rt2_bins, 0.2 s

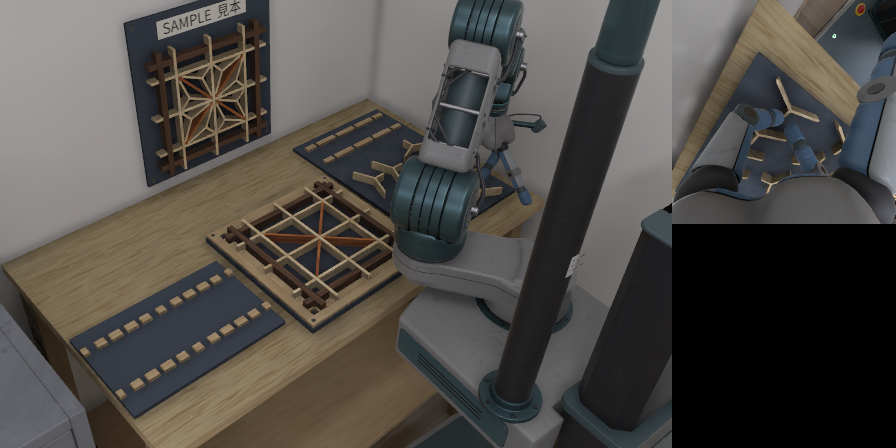R 388 -242 856, 0 0 -100, 2 100 0, 9, tips 0 -14 157, 129 0 133, 0 14 157, -126 0 136. Base. Camera -408 785 1759, 59 -49 -64, -60 -80 5

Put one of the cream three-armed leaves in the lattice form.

0 127 128 124 128 128 128 241 128 128 128 128 128 128 128 128 128 128 128 128 128 128 128
